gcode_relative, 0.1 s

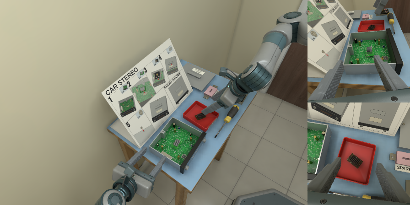R 565 -153 106, 49 -1 -87, -3 -100 0, 80. L 641 168 100, 9 -88 -47, -99 -10 0, 70. Base. Camera 406 423 815, 40 -50 -77, -82 -56 -7

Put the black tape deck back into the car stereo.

T1 G91 G1 X-5.5 Y-21.4 Z0.1 A0.1 B-0.2 C0.0 S83.0
